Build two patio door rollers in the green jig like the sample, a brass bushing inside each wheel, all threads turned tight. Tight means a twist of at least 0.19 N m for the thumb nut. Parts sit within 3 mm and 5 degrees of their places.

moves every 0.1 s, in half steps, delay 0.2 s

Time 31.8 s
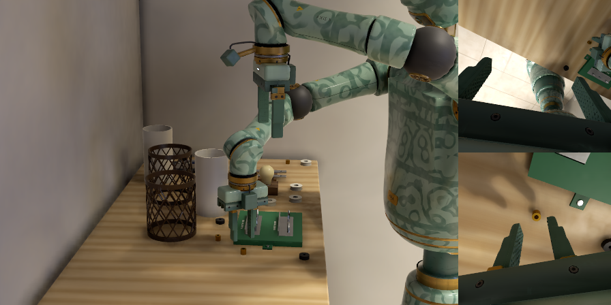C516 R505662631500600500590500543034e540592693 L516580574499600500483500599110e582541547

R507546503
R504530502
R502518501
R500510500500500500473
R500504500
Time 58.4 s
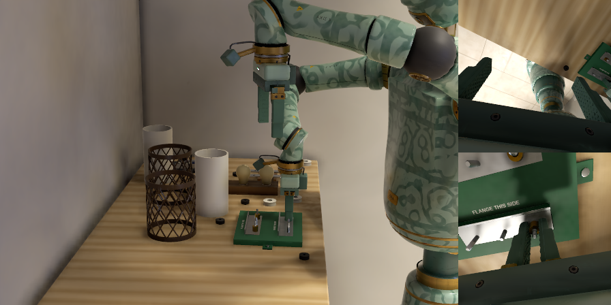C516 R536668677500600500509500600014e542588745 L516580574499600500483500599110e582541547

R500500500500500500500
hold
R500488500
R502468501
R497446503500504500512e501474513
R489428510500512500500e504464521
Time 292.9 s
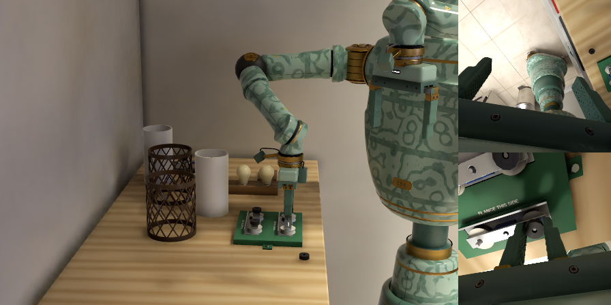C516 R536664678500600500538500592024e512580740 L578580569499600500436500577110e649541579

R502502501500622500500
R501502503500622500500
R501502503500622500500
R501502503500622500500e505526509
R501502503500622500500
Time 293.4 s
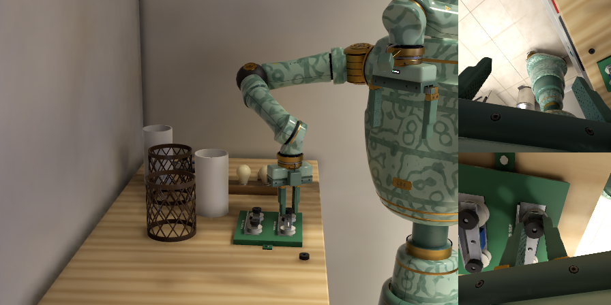C516 R536664678500600500600500496024e513588743 L578580569499600500436500577110e649541579

R501502503500622500500
R501502503500624500500
R501502503502622501500
R501502503502622501500
R501502503500622500500
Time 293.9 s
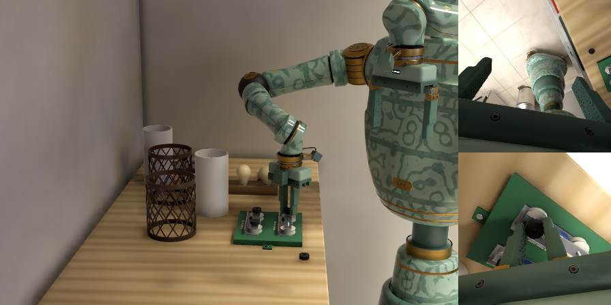C516 R536664678500600500552500414024e515595746 L578580569499600500436500577110e649541579

R501502503500624500500
R501502503502624501500
R501504503502622501500
R501504503500622500500
R501504503500622500500e513528506
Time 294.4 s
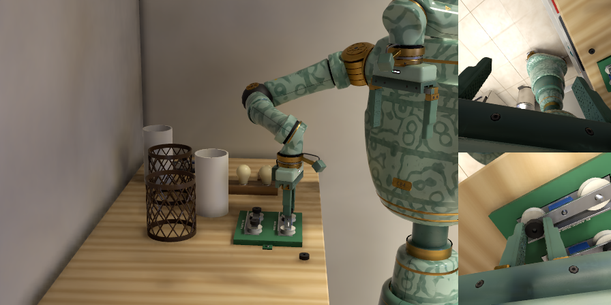C516 R536664678500600500447500415024e518604748 L578580569499600500436500577110e649541579

R501504503500622500500
R501504503500614500500
R501504503500574500500
R501502503500522500510
R501502503500456500500
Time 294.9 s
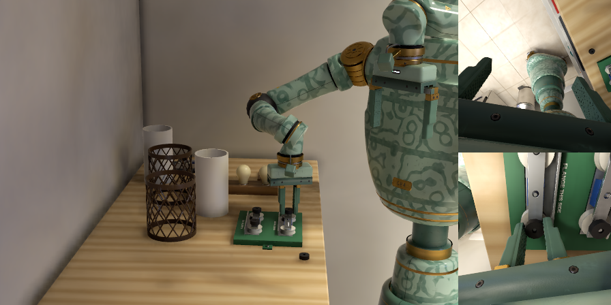C516 R536664678500600500400500495024e521610749 L578580569499600500436500577110e649541579

R500498500500406500500
R500496500500382500500
R500496500500378500500
R500498500501378498500
R500498500501378498500
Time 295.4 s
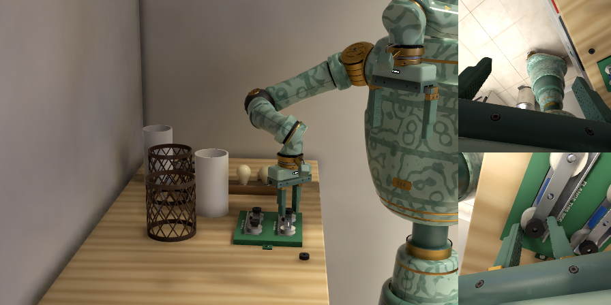C516 R536664678500600500438500421034e518605748 L578580570499600500436500577110e649541579

R502498501500378500500
R502498501500376500500
R500498500500378500500
R500500500498378499500
R500500500498378499500
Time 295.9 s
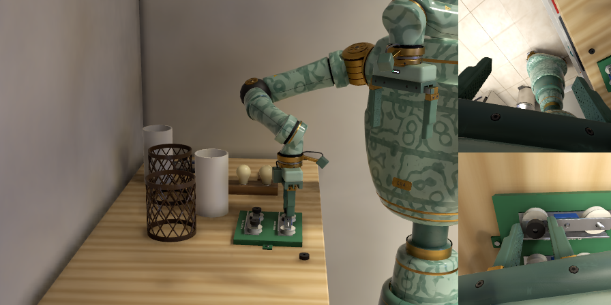C516 R536664678500600500542500409034e515597746 L578580570499600500436500577110e649541579

R500498500500378500500
R500498500500378500500
R500498500500378500500
R502498501500378500500
R502498501500378500500
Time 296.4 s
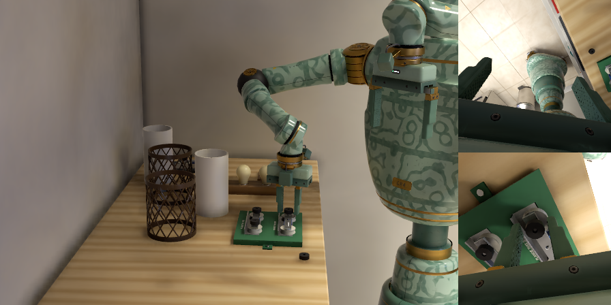C516 R536664678500600500600500496034e513589744 L578580570499600500436500577110e649541579

R500500500500376500500e494464484
R500500500501378498500
R500498500501378498500
R502498501500378500500
R502498501500378500500
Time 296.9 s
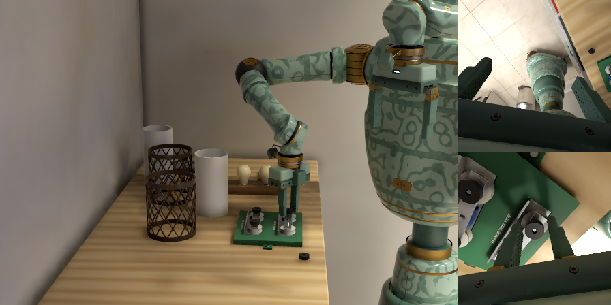C516 R536664678500600500558500582034e512581740 L578580570499600500436500577110e649541579

R500498500500378500500
R500498500500378500500
R500500500500378500500
R502500501500378500500
R502498501500378500500
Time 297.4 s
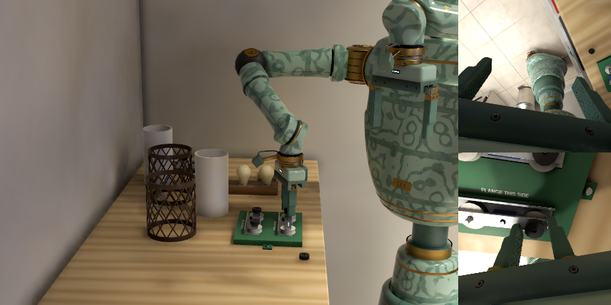C516 R536664678500600500453500588034e512574737 L578580570499600500436500577110e648541579

R500498500500378500500
R500498500502386501500
R500500500502426501500
R502500501500472500500
hold
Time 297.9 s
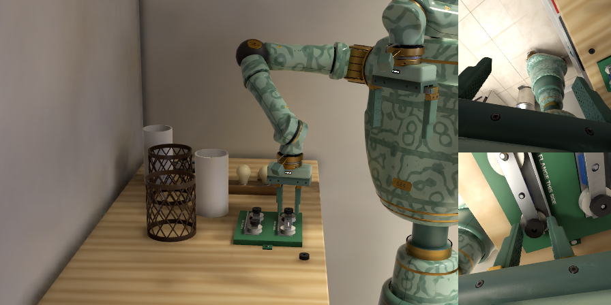C516 R536664678500600500401500512034e513567732 L578580570499600500436500577110e648541579

hold
R500498500500550500484
R500500500500598500500
R500502500500620500500
R499502502500622500500
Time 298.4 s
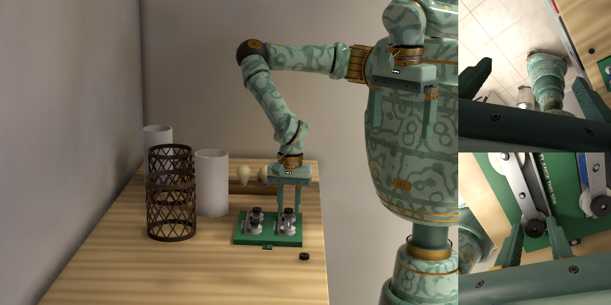C516 R536664678500600500414500551024e512569734 L578580570499600500436500577110e649541579

R499502502500624500500
R501502503500624500494
R501502503500624500500
R501502503500622500500
R501502503500622500500
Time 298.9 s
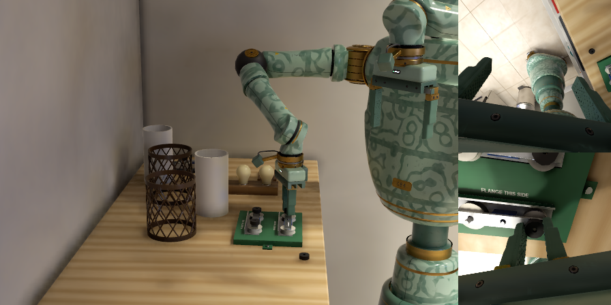C516 R536664678500600500496500600024e512577738 L578580570499600500436500577110e649541579

R501502503500622500500
R501502503500622500500
R501502503500622500500
R501502503500622500500e504524511
R501502503500622500500
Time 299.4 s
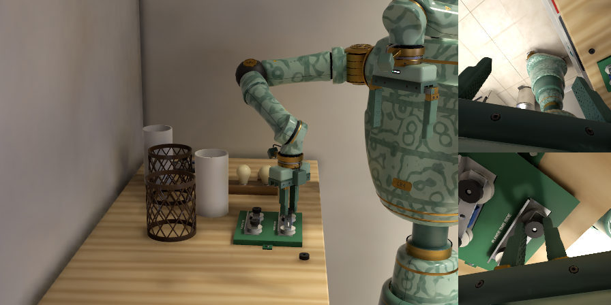C516 R536664678500600500587500549024e513585742 L578580569499600500436500577110e649541579

R501502503500622500500
R501502503500624500500
R501502503500622500500
R501502503500622500500
R501504503500622500500
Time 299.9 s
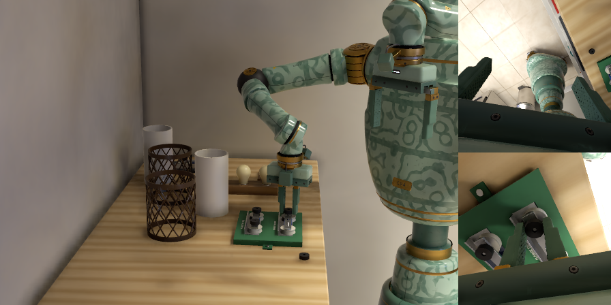C516 R536664678500600500577500436024e514592745 L578580569499600500436500577110e649541579

R501504503500622500500
R501504503500624500500
R501504503500624500500
R501504503501622498500
R501504503501618498500
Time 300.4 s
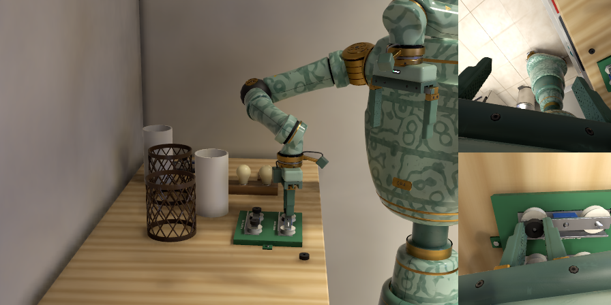C516 R536664678500600499488499401023e517600747 L578580569499600500436500577110e649541579

R501504503502590501500e506518501
R501504503502560501500
R501504503500544500500
R501504503501540498500
R501504503501540498500
